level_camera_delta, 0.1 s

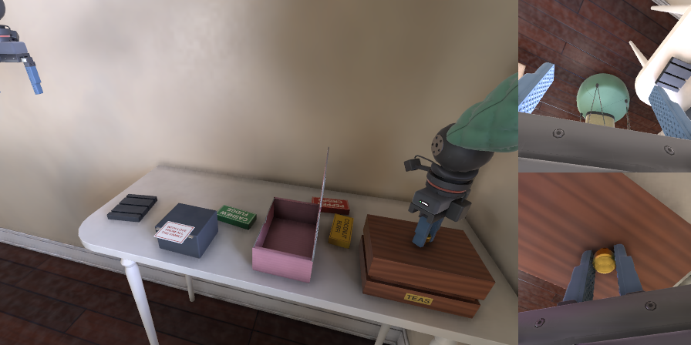R 356 381 426, 0 100 0, 87 0 49, 23. L -684 154 764, 0 100 0, 100 0 1, 110. Base. Camera 505, 1 47 88, 100 -1 0

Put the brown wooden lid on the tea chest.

R499511500500500500490 L500500500 B500500500
